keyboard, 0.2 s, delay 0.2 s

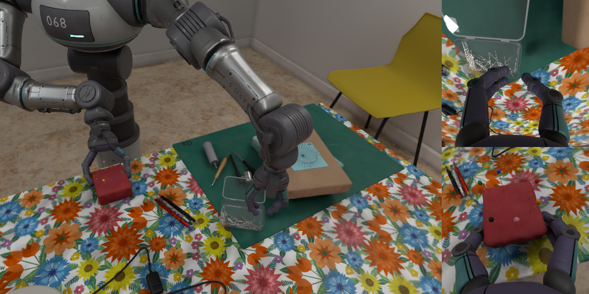R -191 454 427, 28 57 -77, -94 -1 -35, 59, tips 0 -37 96, 8 33 97, -8 33 97. L 106 426 344, -2 100 -4, 99 1 -14, 14, tips 0 13 96, 8 -12 96, -8 -12 97. Camera 471, 5 64 76, 100 -7 0

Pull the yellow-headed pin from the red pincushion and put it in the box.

R> x15 L> a10 r7 w4 x1
